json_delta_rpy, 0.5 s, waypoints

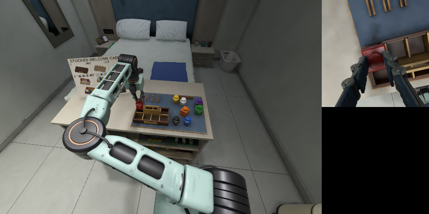R 509 348 932, 17 1 -99, 2 -100 0, 30. Base. Camera -3 144 1479, 64 8 -76, 12 -99 0

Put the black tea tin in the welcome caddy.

{"arm": {"position": {"x": -6.5, "y": -0.6, "z": -6.2}, "grip": 0.00}, "base": {"forward": 0.0, "left": -0.1, "turn_left": 0.0}}
